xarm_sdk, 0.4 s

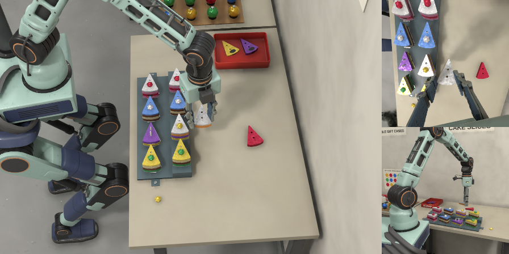R 447 -268 115, 1 0 -100, 98 19 1, 47. Base. Camera 248 -1153 1365, 11 56 -82, 98 -21 -2
arm.set_servo_cartesian([446.8, -268.0, 115.3, 179.5, 0.3, 100.9])
arm.set_gripper_position(287)
base.move(0.0, 0.0, 0.0)

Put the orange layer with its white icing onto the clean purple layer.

arm.set_servo_cartesian([355.2, -251.9, 118.4, 180.0, 0.2, 101.5])
arm.set_gripper_position(263)
base.move(-0.1, 0.0, 0.0)
